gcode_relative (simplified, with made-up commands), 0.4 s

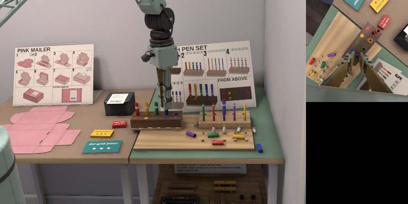R 747 -421 892, 0 1 -100, 87 49 0, 20. Base. Camera -761 -641 1519, 91 16 -38, 14 -99 -9

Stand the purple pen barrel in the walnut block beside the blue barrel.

G91 G1 X0.1 Y-2.1 Z21.5 A0.0 B-0.1 C-0.5 S24.0
